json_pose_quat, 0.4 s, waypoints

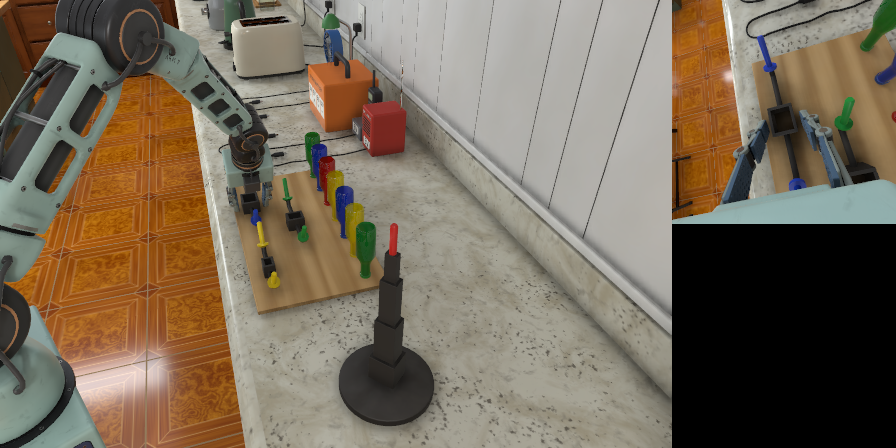R 576 347 39, 20 46 -87, 92 -40 0, 56. Base. Camera 101 -559 680, 51 64 -58, 77 -64 -2
{"arm": {"position": [0.576, 0.347, 0.039], "rotation": [0.140, -0.807, -0.532, -0.216], "gripper": 0.056}, "base": [0.000, 0.000, 0.000]}

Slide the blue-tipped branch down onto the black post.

{"arm": {"rotation": [0.140, -0.805, -0.534, -0.216], "gripper": 0.030}}
